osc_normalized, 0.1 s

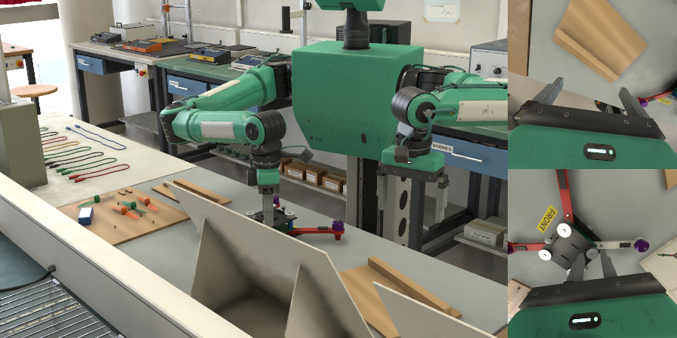R 575 44 88, 0 0 -100, 78 63 0, 31. L 564 384 171, 0 0 -100, -3 -100 0, 110. Base. Camera 1688 824 680, -76 -56 -33, -58 81 -4

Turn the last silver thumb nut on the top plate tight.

[0.001, 0.002, 0.002, -0.001, 0.000, 0.340, 0.45, 0.000, 0.000, 0.000, 0.000, 0.000, 0.000, -1.00, 0.000, 0.000, 0.000]
